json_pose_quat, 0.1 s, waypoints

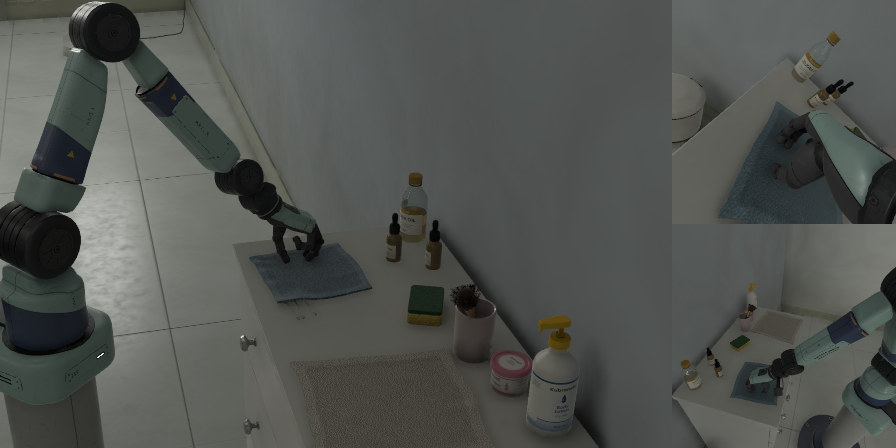R 269 460 797, 2 2 -100, 65 76 3, 30, tips 15 24 124, 24 69 126, 6 69 125, -10 40 66, -21 39 59. Camera 1217 -1029 1788, -44 77 -46, 86 50 1
{"arm": {"position": [0.269, 0.460, 0.797], "rotation": [0.007, 0.348, 0.937, 0.014], "gripper": 0.030, "thumb": [0.015, 0.024, 0.124], "index": [0.024, 0.069, 0.126], "middle": [0.006, 0.069, 0.125], "ring": [-0.010, 0.040, 0.066], "little": [-0.021, 0.039, 0.059]}}

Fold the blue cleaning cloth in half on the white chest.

{"arm": {"position": [0.268, 0.467, 0.796], "rotation": [0.007, 0.362, 0.932, 0.014], "gripper": 0.031, "middle": [0.006, 0.070, 0.125], "ring": [-0.010, 0.040, 0.067], "little": [-0.022, 0.040, 0.058]}}
